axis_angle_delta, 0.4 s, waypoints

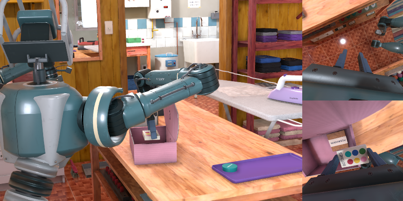R 405 -222 120, 5 -11 -99, -90 -44 1, 84. L 498 229 183, 1 -25 -97, -100 -4 0, 35. Base. Camera -1110 -771 577, 92 33 -20, 34 -94 -3

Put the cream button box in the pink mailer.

right position: 12.5 7.3 -1.0; rotation: -0.81 -0.58 -0.03 2.6; gripper: 8.2
left position: 0.0 0.0 0.0
base: 0.0 0.0 0.0
